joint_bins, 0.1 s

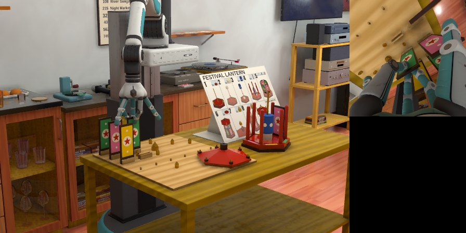R joints 47 47 94 0 35 133, 459 -433 144, 5 -5 -100, -100 0 -5, 3, tips 0 -8 146, 101 -33 139, 6 8 146, -6 9 146, -100 -32 140. Torso joints 826. Base. Camera 1928 -1527 605, -73 65 -24, 67 75 0

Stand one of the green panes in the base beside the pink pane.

128 127 128 128 129 128 0 128 128 128 126 129 129 128 128 128 128 128 128 128 128 128 128 128 128 128
